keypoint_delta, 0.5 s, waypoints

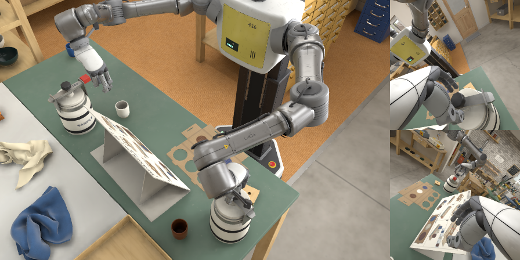R -334 862 926, 1 100 0, 63 -1 -78, 35, tips 14 26 134, 25 77 136, 7 76 136, -11 43 71. L 123 939 528, 0 100 0, -51 0 -86, 55, tips 13 -15 134, 26 -86 136, 7 -86 135, -11 -44 71. Base. Camera 2046, 0 77 64, 100 0 0

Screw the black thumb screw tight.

R500500501502500496496500503t500500500i501501500r500500499 L518433536498500497503500504t500501500i500499500m500500500r500500500 B500500500
